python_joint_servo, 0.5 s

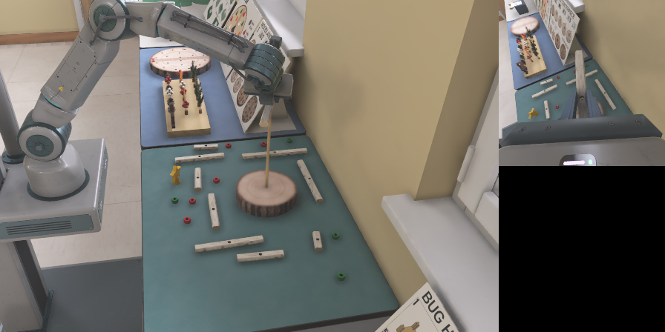R joints 4 32 -29 76 59 88 72, 640 -65 337, 25 66 -71, 94 -35 0, 18. Torso joints 410. Camera 384 -1112 910, 15 79 -59, 98 -18 2
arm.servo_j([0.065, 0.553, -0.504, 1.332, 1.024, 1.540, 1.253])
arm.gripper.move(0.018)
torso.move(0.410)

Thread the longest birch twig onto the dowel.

arm.servo_j([0.065, 0.569, -0.494, 1.384, 1.032, 1.497, 1.202])
arm.gripper.move(0.012)
